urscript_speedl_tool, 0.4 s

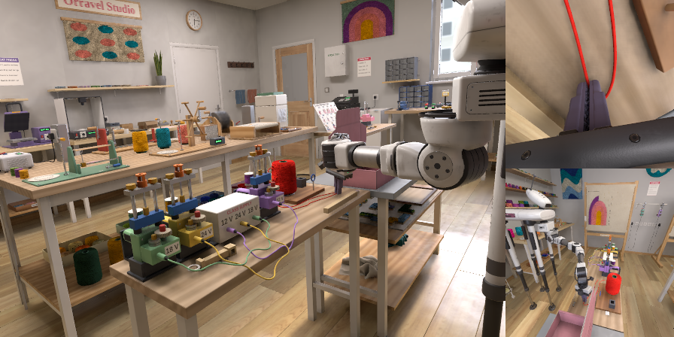R 339 426 1422, -2 99 16, -51 -15 85, 2. Camera 445, -1 21 98, 100 7 0

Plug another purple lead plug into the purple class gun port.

speedl(in_tool([-0.031, 0.010, 0.008, 0.00, 0.00, 0.00]), a=5)
rq_move(246)
